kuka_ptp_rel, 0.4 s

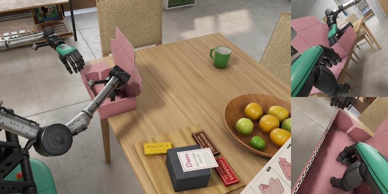R joints 55 22 -43 79 71 -76 -50, 549 -38 773, 0 0 -100, 11 99 0, 42, tips 15 19 125, 21 75 125, 4 75 125, -13 75 122, -28 78 109. L joints 7 39 2 97 109 -70 -80, 457 220 776, 19 -53 -82, -27 78 -57, 56, tips 15 -11 124, 21 -82 125, 4 -83 125, -13 -83 121, -27 -85 109. Torso joints 198. Base. Camera 255 -929 1591, 35 67 -65, 90 -43 3

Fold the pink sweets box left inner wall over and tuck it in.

R: GRIP(40.9)
R: SET_thumb({thumb_x -0.9, thumb_y -0.7, thumb_z -0.9})
L: PTP_REL {A1 1.52, A2 -0.46, A3 -1.00, A4 -1.91, A5 -0.28, A6 -0.54, A7 -0.97}
L: GRIP(56.1)
